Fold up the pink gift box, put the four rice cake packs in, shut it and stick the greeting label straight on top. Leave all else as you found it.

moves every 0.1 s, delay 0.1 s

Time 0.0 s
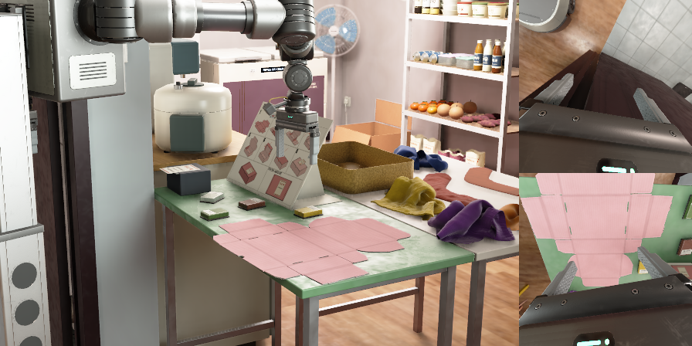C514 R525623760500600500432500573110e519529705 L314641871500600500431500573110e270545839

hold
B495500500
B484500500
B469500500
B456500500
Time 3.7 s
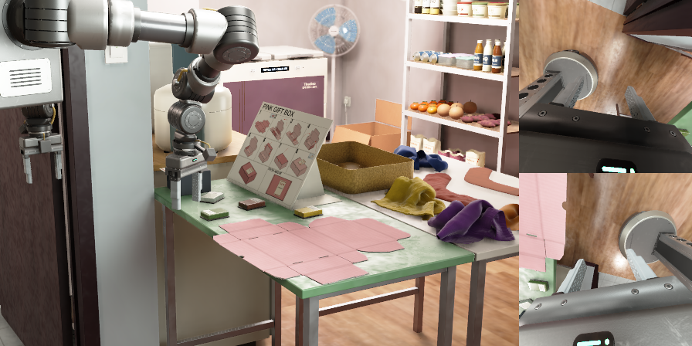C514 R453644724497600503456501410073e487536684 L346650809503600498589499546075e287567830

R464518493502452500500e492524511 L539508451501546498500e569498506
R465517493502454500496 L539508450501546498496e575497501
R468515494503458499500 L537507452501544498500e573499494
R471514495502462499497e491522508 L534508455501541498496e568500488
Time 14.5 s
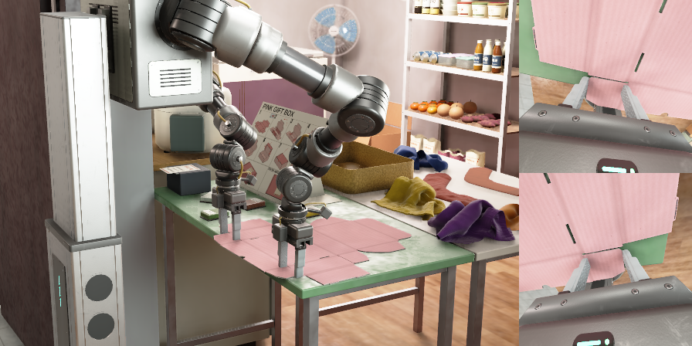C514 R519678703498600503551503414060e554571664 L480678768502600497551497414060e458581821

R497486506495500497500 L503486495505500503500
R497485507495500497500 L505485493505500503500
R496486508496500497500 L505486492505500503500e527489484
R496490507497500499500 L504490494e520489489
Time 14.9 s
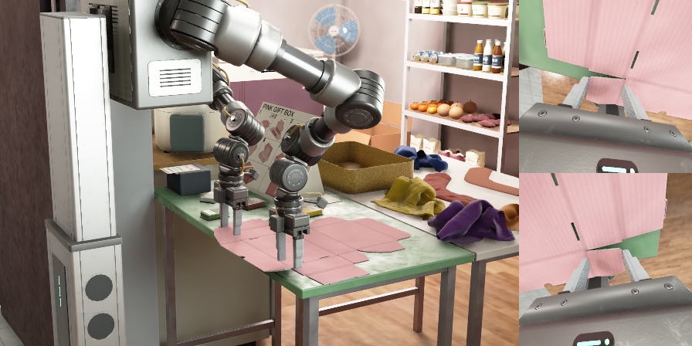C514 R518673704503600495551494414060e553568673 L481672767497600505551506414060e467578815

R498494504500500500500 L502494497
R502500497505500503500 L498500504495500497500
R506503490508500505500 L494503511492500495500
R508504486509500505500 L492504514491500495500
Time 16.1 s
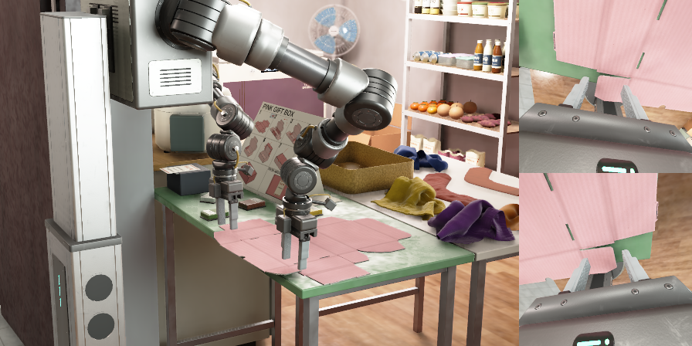C514 R521672700497600506551507414059e557567657 L479672771504600494551493414059e455576827

R499511501 L501511496499500499500
R499514502501499501500 L503514494
R499513504e497506504 L504513494499499499500
R498508505 L504508493
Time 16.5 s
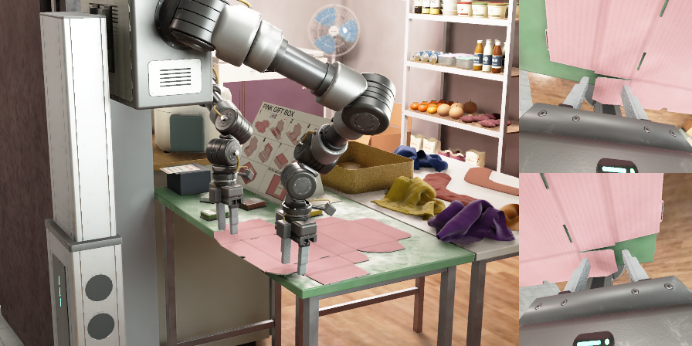C514 R520677700496600507551508414059e555570657 L479677769504600493551492414059e454579825

R497502506 L504503493
R497499505501500500500 L504499495499500500500
R497498504502500501497 L502497496498500499497
R498494502506500504500 L501493498494500496500
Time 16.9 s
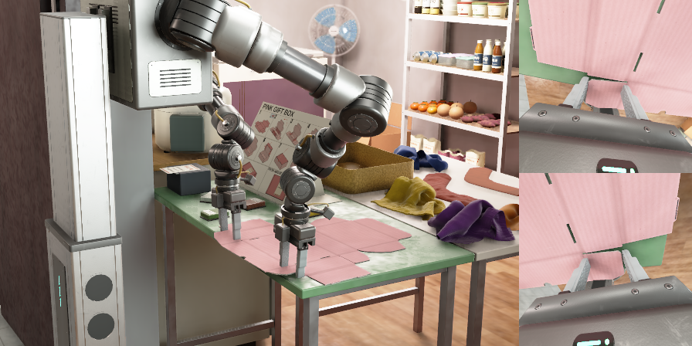C514 R519678702495600508551509415059e555571658 L481678767505600492551491415059e455580824

R498490502512500507500 L501490497489500493500
R497487503518500508492 L501487496485500488492
R496486502522501508485 L499486497483500484485
R495487503524501505500 L499488495484500481500
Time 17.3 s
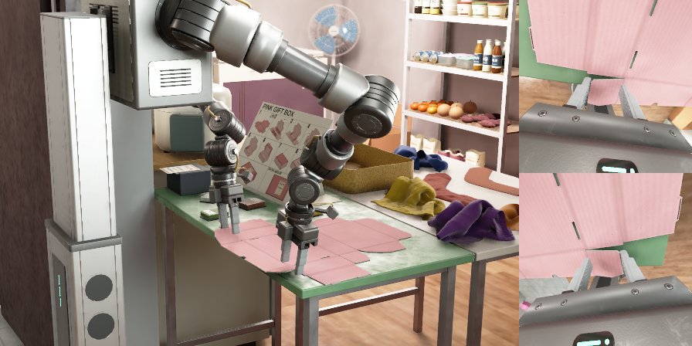C514 R519674703487596526550529418043e556569639 L481674766517596476549471418043e439578834

R496490500524502501494 L499490497488498480494
R496492501521503496500 L499493497494497480500
R496495501517504492493 L499495496499496481493
R495498503512508490500e481518479 L499498494503492485500
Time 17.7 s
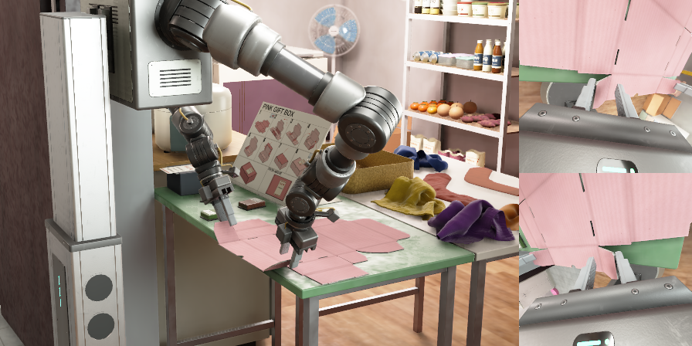C514 R518670703487585551548550428036e552572623 L481670765539585465541450424036e423580837

R495500504508511490497e481521488 L500500493505489489497
R495500504505511492500e482521492 L501501494505489492500
R496500503503509495500 L500501496503491494500
hold
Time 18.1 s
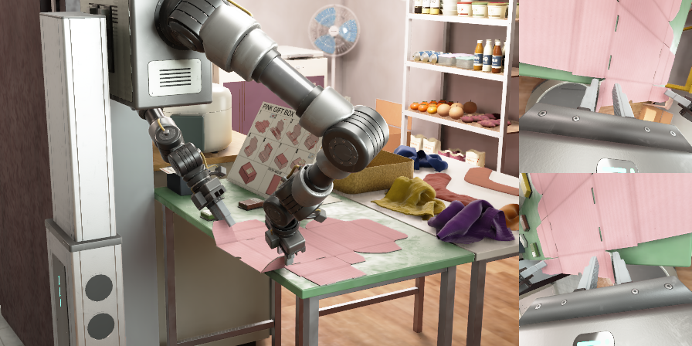C514 R516670704507578562545553428026e543582617 L481670763558578477542447426026e411589831

L500500499501498499500
hold
hold
hold
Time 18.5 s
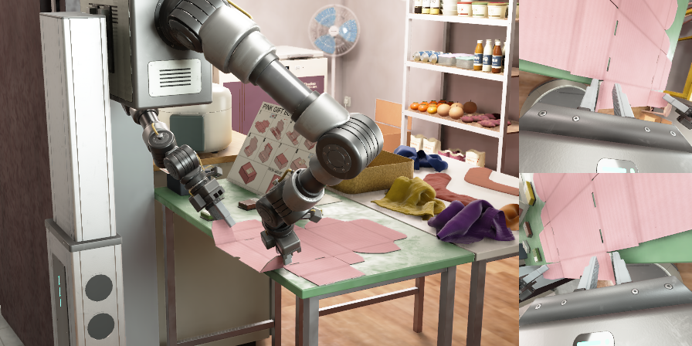C514 R515670705510578562544553427026e542582616 L481670762560577480543447427026e411590830

hold
R499500500500500500474 L499500500500500500473
hold
hold
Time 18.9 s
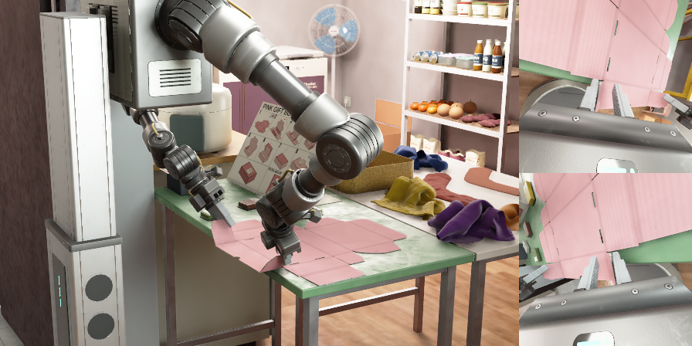C514 R515670704510578562544553427023e542582616 L481670762560577480543447427026e410590830

hold
hold
hold
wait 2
R502499501499501504500 L502499500496500503500
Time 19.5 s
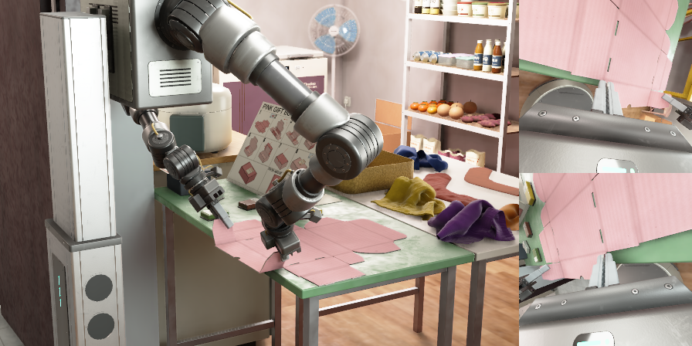C514 R515670704510578562544553427002e542583616 L481670762560578480544447427002e410590830

R503498501498501509500 L503498502492499506500
R506498502498502516500 L505497504487498509500e516482515
R508499502498504521500 L506498505482496512500e518480516
R510499501498508528500 L506499507476493515500e515480514
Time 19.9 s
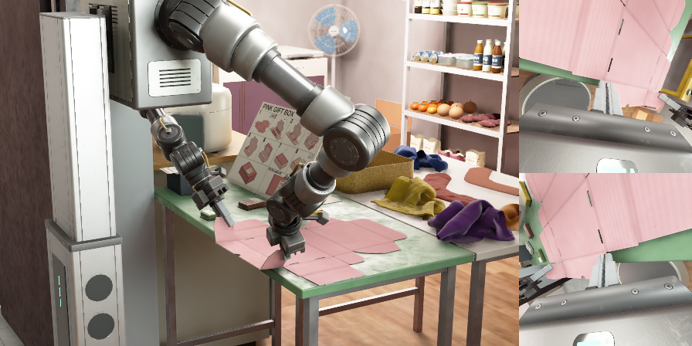C514 R517669705498579561534558426002e545579617 L482669764553579470550442435002e414586834

R511499501499511533500 L505500509471489517500e509484510
R511501501498516535500 L505500509470484518500
R510503500495521535500 L505502509472479520500
R508504500491525532500 L504503508476475522500
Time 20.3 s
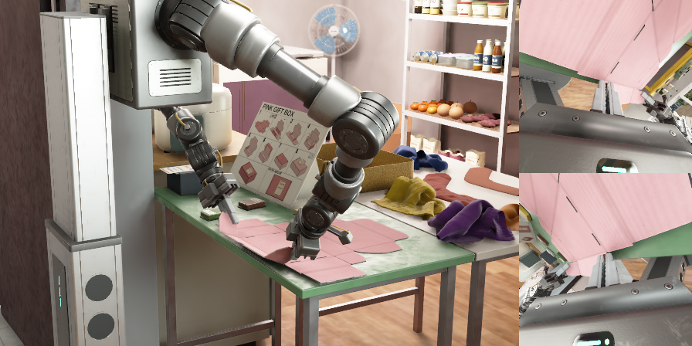C514 R521669705471572563493564423003e550573618 L484670767542573445571436470003e418580838

R507505499488527530500 L503504507479473524500
R504504500485529529500 L502504504482471526500
R503504500482530528500 L501504502484470528500
R501504500478530526500e500502504 L501503500487470531500
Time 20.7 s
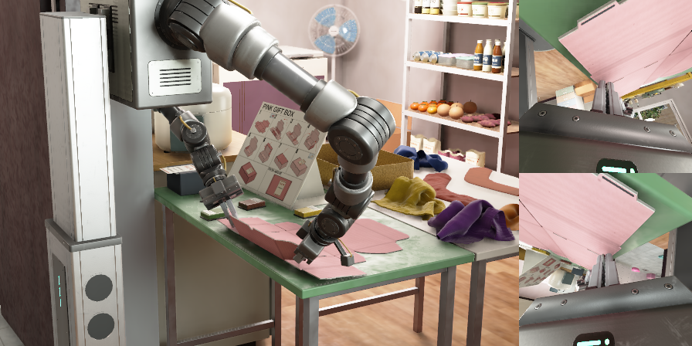C514 R524671704464568564442537427003e548575618 L484671770539568438591463517003e416581837

R500503501474529525500e504500510 L502503499490471534500
R499501503470527524500 L503502499493473537500
R498500504467525524500 L503501497495474540500e533499496
R497499506466522524500 L504500496496477542500
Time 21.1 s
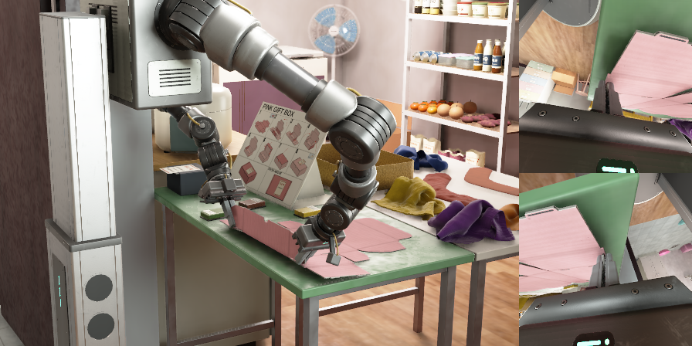C514 R525672703460578549411481459003e550575623 L484672771524577442579519558003e422582836

R498498507465520524500 L505499496496480542500
R498497508465518524500 L507498495495482542500
R499497509467517524500 L507497494495483541500
R499497510469516522500 L508497494495485538500
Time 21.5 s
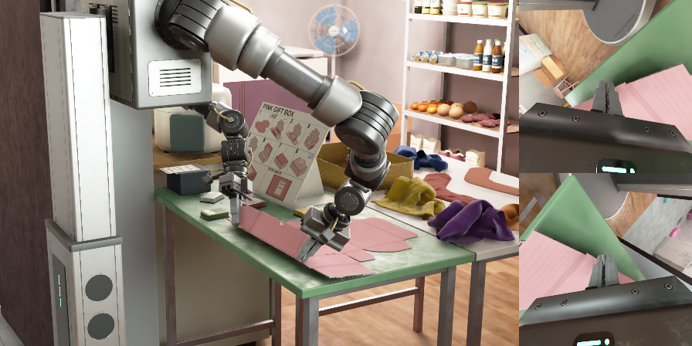C514 R525671704446579527417444498002e552575636 L485671771500579439541556572002e435582833

R500497511472515519500 L509497495495486535500
R502497511478514515500 L509497495496486528500
R502499510483514511500 L509497496497486521500
R501499508489512507500 L507498497497488514500
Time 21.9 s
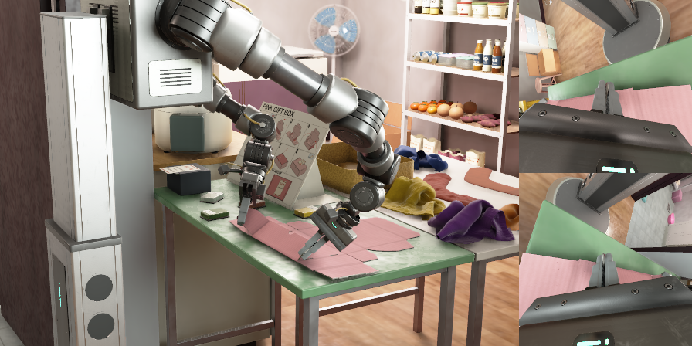C514 R526670707430571512437432538002e551577658 L488670770477572434497567574002e454582823

R500500506494509505500 L505499497497491508500
R500501505497507504500 L504500497497493505500
Le502499499
R499502505499504503500 L503501497497496502500
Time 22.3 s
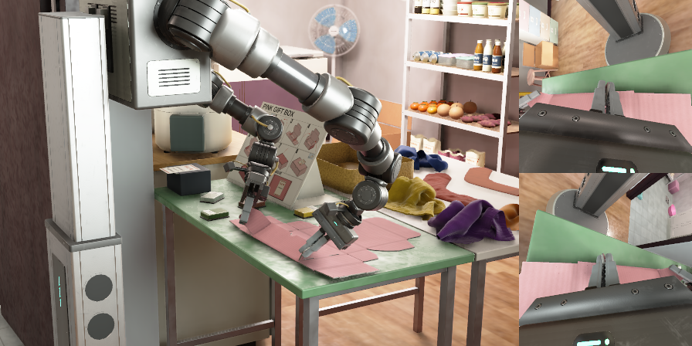C514 R526669708429569510443434550003e550577665 L489669770475569433483565574004e459582818

L503501497
R499501504500504504500
R499501504500504504500 L503501497496497502500
L503501497497497502500
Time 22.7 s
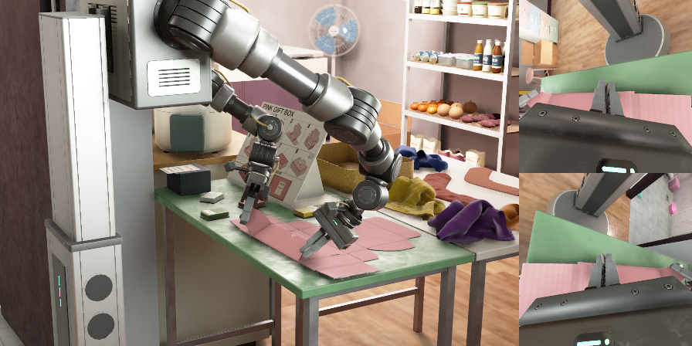C514 R526669708428569510444435552004e549577666 L489669770475569433481565574004e460581818

R499502504500503503500 L503501497497497502500
hold
R498501504499503503500
L502501497497497502500
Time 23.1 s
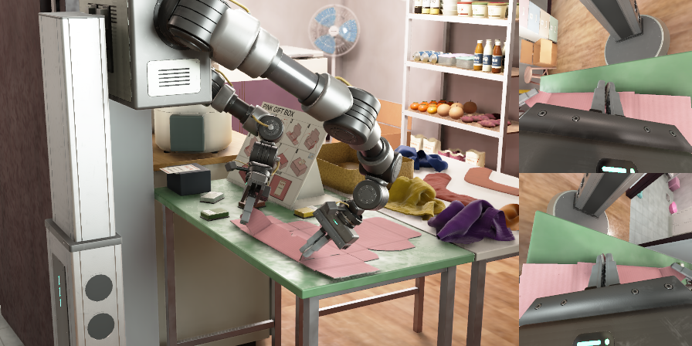C514 R526669708429570509444436553004e549577666 L490669770475570433480564574005e461581818

hold
R498502503500503504500
hold
hold
L502502497497497502500
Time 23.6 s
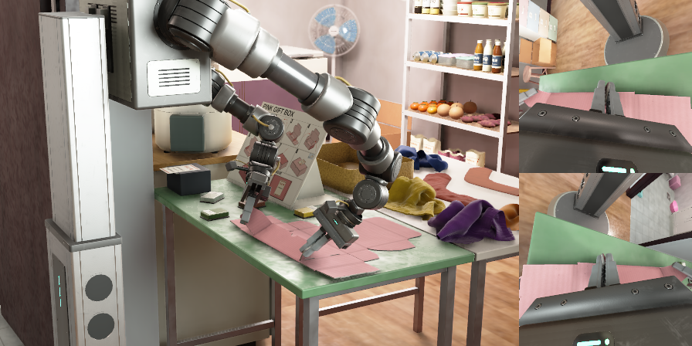C514 R527669708429570509445436554004e549577667 L490669770474570433479564574005e461581818

R498502504499503503500
hold
hold
hold
hold
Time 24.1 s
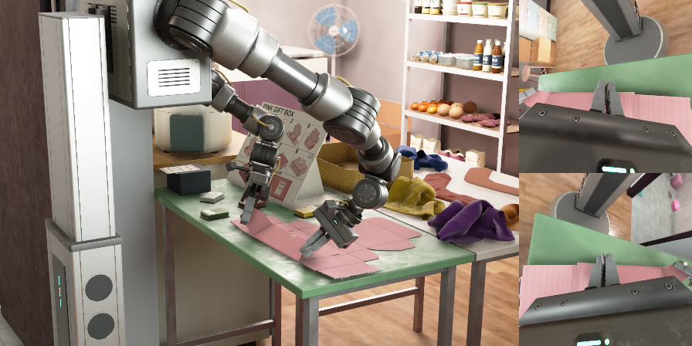C514 R527669709429570509445437555004e549577667 L490669770475570433478563575005e461581818

hold
R498502503501502504500 L501501497496499501500
R497502501505499502500e502500493 L500501497496501496500
R496503499511495499500 L497502497496505490500e487500512
R494503496518489495500 L494503497496511481500
R492503494524485491500 L492502497496516474500
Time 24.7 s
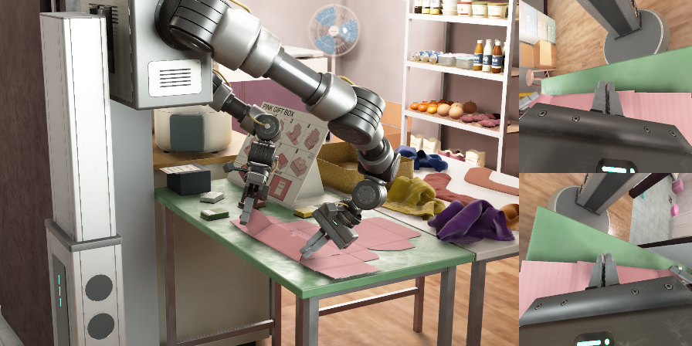C514 R527670708431571511439434544002e551576663 L489670770477572434490565575003e458581821

R492503494529479487500 L492502498498521469500
R495502495530474483500 L494502498500525466500
R498503498532470481500 L497504499500529463500
R499505501534468480500 L500504499500532461500
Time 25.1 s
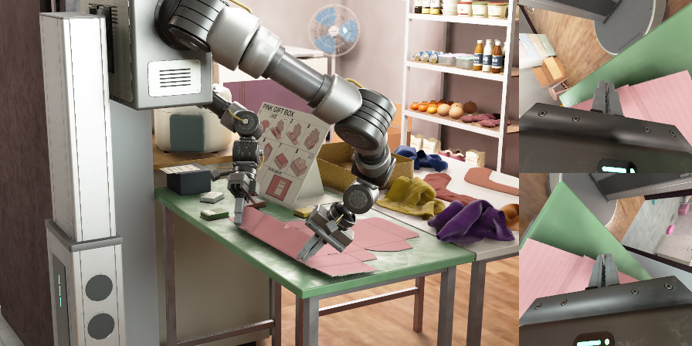C514 R525671704441578523420440499003e553575646 L486671771492578438539560570003e446580830

R500504504533464481500 L504503499502536462500
R500502507529461481500e506490504 L507502497503539466500
R502500510525458483500 L509500495502544470500
R505500515521459483500 L510499493502546475500e533487494
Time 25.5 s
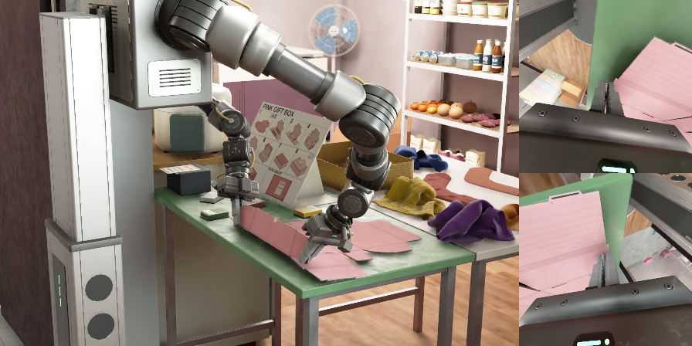C514 R526672704448580529426474438002e555572639 L487673773504582443588525542006e439578834

R507500519515458487500 L512498491501549482500
R507500522511457491500 L513498489499552488500
R505499524508458494500 L513498486498554493500
R503499525507460495500 L511499484499552495500
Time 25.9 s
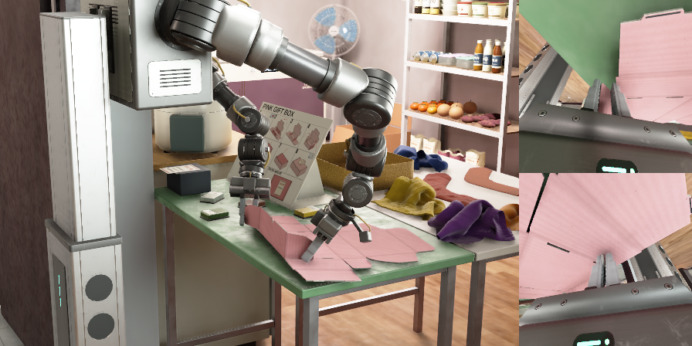C514 R528672708446584508478495403004e557567657 L493672774489585449599503484022e455572830

R500498525506461497500e481495564 L511499482499550497500
R497498525504463499500e472503560 L511499481498547499500
R495500515501471501500e471508547 L511499490499537500500
R497500510501481501500e479507529 L506500493499523500500
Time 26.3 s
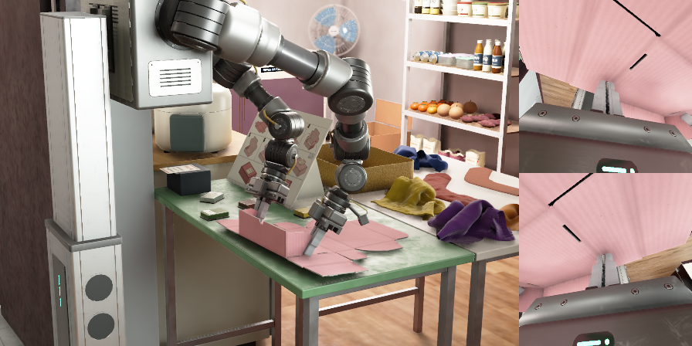C514 R528672716451585481534499406002e549564686 L497672768462585464569500427002e480567810

R498500501501501498500e502506490 L499501499501501499500e498504500
R499500495502520496500 L493501503503482497500e475508534
R500499492503529496500 L491500505503472497500
R499499492503529498500 L492500504502471498500
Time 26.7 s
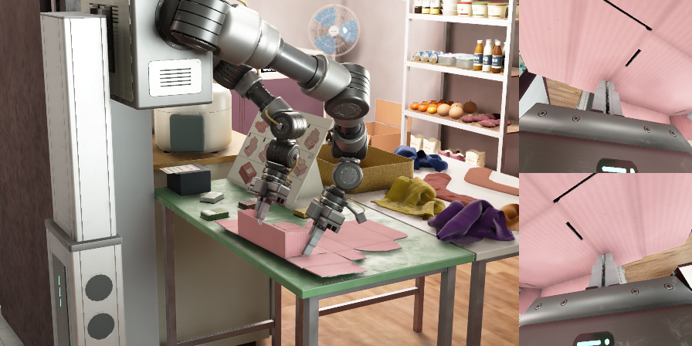C514 R528672714452587488522499402002e551568679 L495672769468587463576500434002e477568813

R499499492502530499500 L493500503500470499500
R498499493502530501500 L493500502499470499500
R498499494502531503500 L494499502497469500500
R497499495503530504523 L495499502495470500523
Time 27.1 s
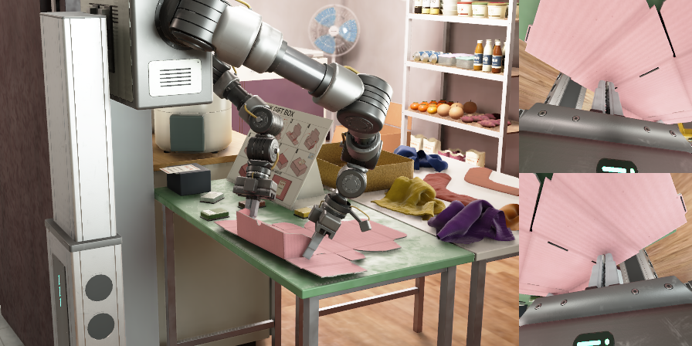C514 R528672710452588507487500401003e555570662 L492672771483587454594500465003e464571824

R497499498503520504500 L498499499496480499500
R497499502502509502500
hold
L501501501499499500500
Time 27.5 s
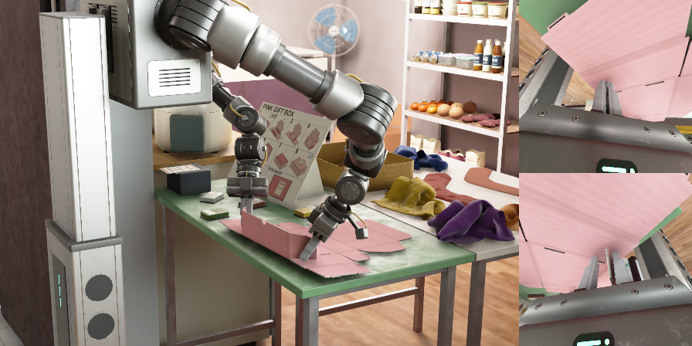C514 R528671709452586520464501407026e554573647 L491672771494586449599499487002e452574831

hold
R499500500
hold
L499500500
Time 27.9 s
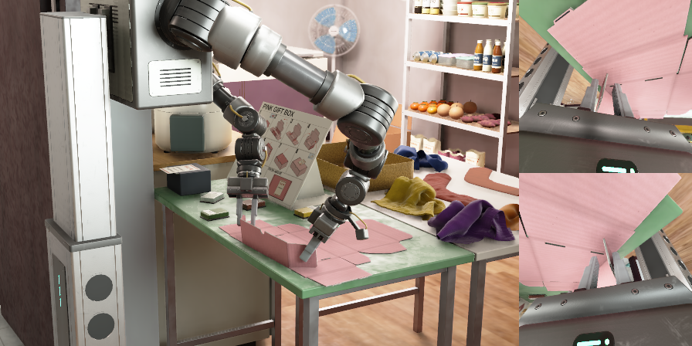C514 R528672709452586520464502407026e554573647 L491672771495585448599499488026e452574831

hold
hold
R509494494 L499494511
R518487487501501500500 L497487522500499499500
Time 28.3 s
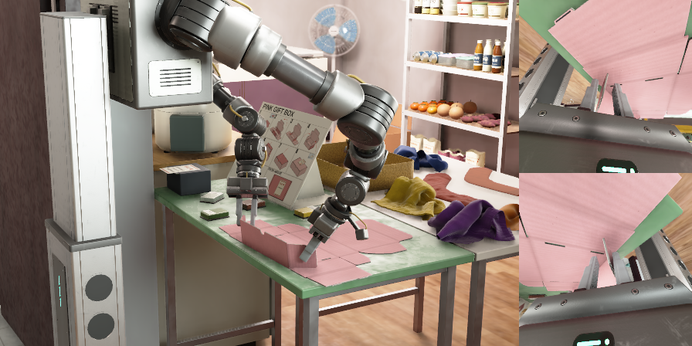C514 R528672709452585520464501407026e554573647 L491672772495585448599499487026e452574831

R527482484501502499500 L499482531501498499500
R529482486500503499500 L501482532501496499500
R525488495498507499500 L508488524502493501500
R520496504495511499505 L513496515503489504504
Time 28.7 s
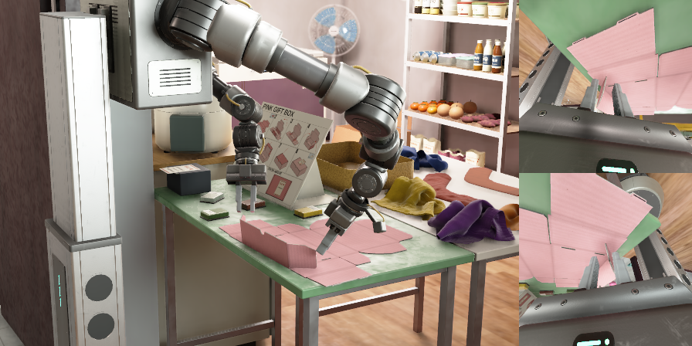C514 R540664703455586522459502409026e558567641 L491664785498586449600498494026e446567838

R517501511491518500500 L518501509505482508500
R517502515486527500511 L521502508507473512509e513500494
R517503516482536500500e499504516 L522502507509465516500
R517502517480540499503e499503519 L523501507509460517503
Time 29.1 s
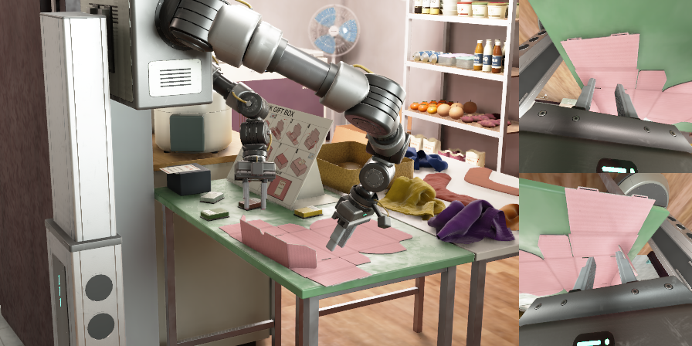C514 R546665708461590522434489426037e557567644 L498665788501590456597511523036e449567836

R514501514483536499500e498503517 L519502505508463514500
R510502512487531499503 L514502504507469511503
R508502510489527499500 L512501504506473509500
R508502509490527499503 L512501503505474508504
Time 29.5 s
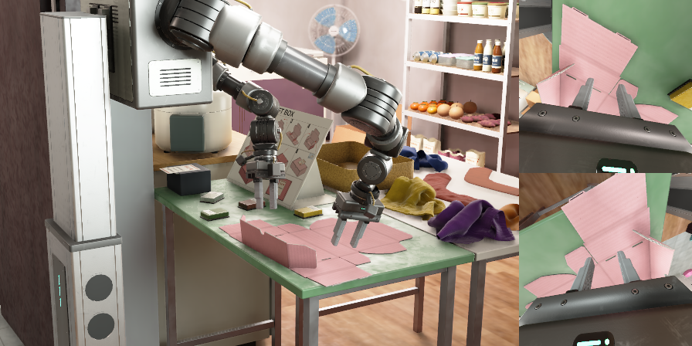C514 R552666714473595517406477475043e556569652 L507665791502595468566523571042e455569831

R508501509491527499500 L512502503505473508500
R508501508491527499503 L511502502506473508503
R508501509491527498500 L511502502506473507500
R508501510492528498506 L512501502506472506505
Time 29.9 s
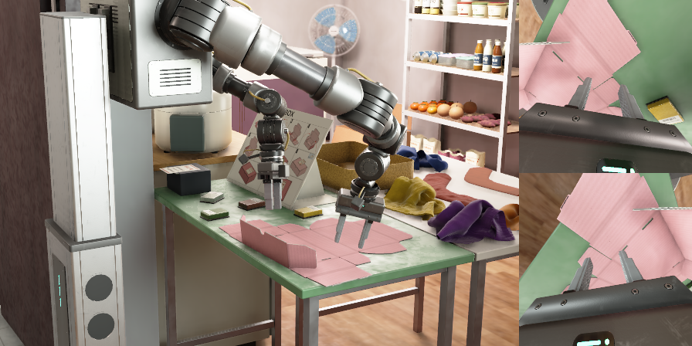C514 R555666717479597514403477512049e555571655 L511666791502597475536522591049e458571828

R509502512491535497500 L515501503506464506500
R510502513490542496504 L517502504508457507504
R511502513491542496500 L516503504508458506500
R509502511493537496500e495503517 L514502502507464504500
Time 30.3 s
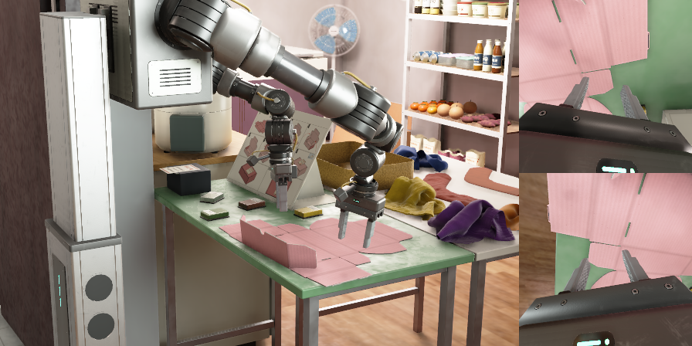C514 R559667722490599509423486562059e553574661 L517667793503599487482513597058e462574823

R506502508496526497500 L509501502505474502500e508502491
R504500505498517497500 L506500501503482501500e506499495
R502500502499509498500
L501500500501497500503
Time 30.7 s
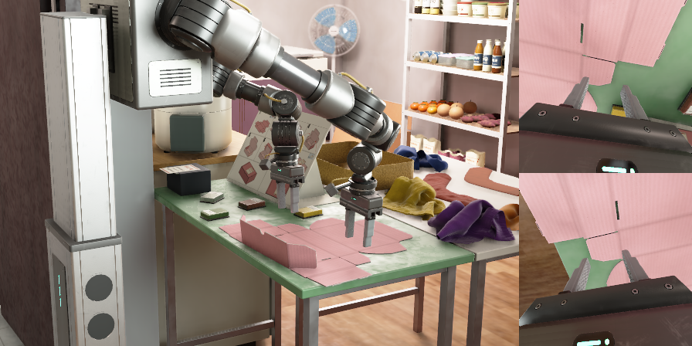C514 R562667725497600506448493585059e551575667 L521667794503600494449507586058e466575819

hold
hold
hold
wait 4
L500500501
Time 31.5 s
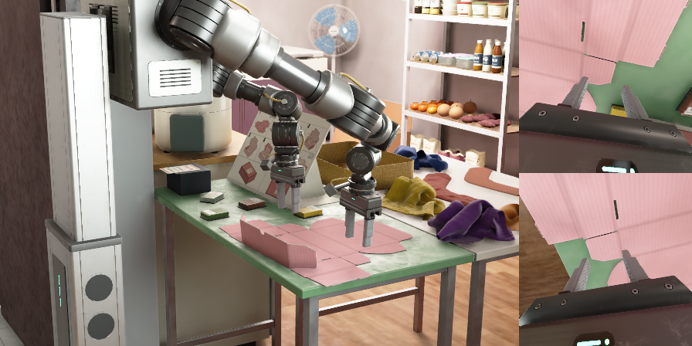C514 R562668725497600506449493586059e551575667 L521667794503600495449506586061e467575818

hold
hold
hold
R500505498 L499506498
R499512497 L499512495
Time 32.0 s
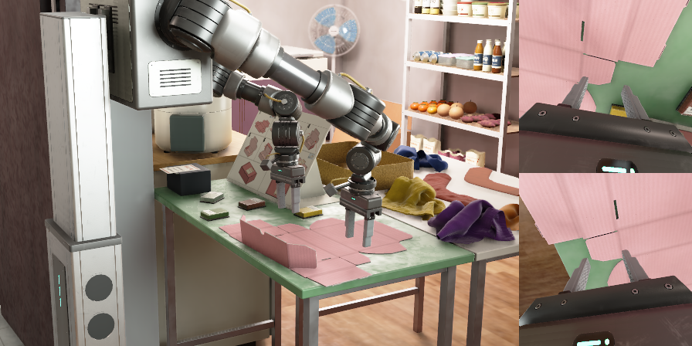C514 R562668725497600506449493586059e551575667 L521668794503600495449506586061e467575818

R499520496500499500500 L499519492
R499523495 L499523491
R499521496500499500500 L499522492500499500500
R499516497 L499516494
